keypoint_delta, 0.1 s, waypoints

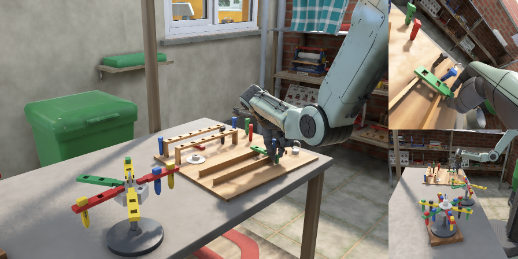R 291 530 1173, 9 99 -11, 79 0 61, 7, tips 19 38 148, 21 75 150, 8 52 90, -13 49 80. Base. Camera 582, -1 34 94, 100 2 0

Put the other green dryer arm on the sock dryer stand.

R500502499504499504496499499t500501500i500499500m500500500r500500500 B500500500
